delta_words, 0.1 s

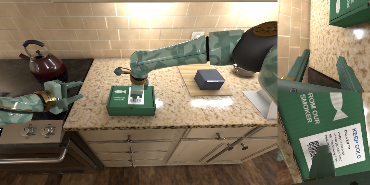R -19 420 385, -13 98 15, 4 -15 99, 0. L -254 356 361, 41 43 81, -18 90 -39, 50. Base. Head 0 46. Camera 511, 0 72 70, 100 0 0

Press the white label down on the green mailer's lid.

R down 6 near 5 tipaway 0 open 1 L right 0 B500500500
